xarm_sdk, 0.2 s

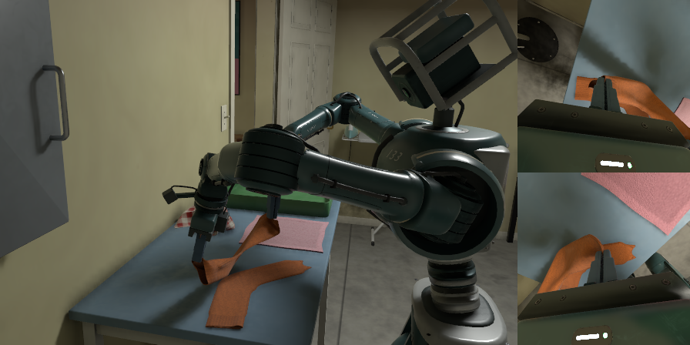R 417 -200 140, 8 8 -99, -73 -67 -11, 2. L 518 115 143, 25 -8 -97, 14 -98 12, 2. Base. Camera 189 956 561, 22 -94 -25, -97 -23 2
right.set_servo_cartesian([416.6, -200.3, 139.6, -173.8, 0.3, -47.4])
right.set_gripper_position(18)
left.set_servo_cartesian([517.6, 115.1, 143.4, 172.9, -13.3, 9.6])
left.set_gripper_position(14)
base.move(0.0, 0.0, 0.0)

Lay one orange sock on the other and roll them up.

right.set_servo_cartesian([400.5, -194.3, 121.6, -173.8, 0.3, -47.4])
right.set_gripper_position(8)
left.set_servo_cartesian([502.5, 120.9, 124.4, 172.9, -13.3, 9.6])
left.set_gripper_position(25)
